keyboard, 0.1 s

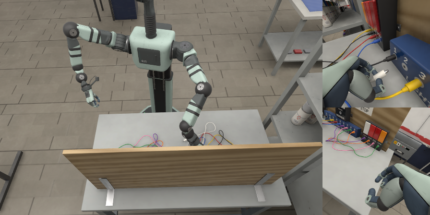R -445 1100 838, 42 91 1, 2 0 -100, 10, tips 14 24 91, 14 55 92, 5 37 62, -8 34 55. L 213 1207 485, -4 82 -58, -99 -10 -7, 2, tips 15 -29 90, 15 -49 91, 5 -38 52, -8 -37 46. Base. Camera 1247, -2 81 59, 100 3 0

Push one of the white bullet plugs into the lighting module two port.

L> x2 thumb 0 3 3 index -1 -3 2
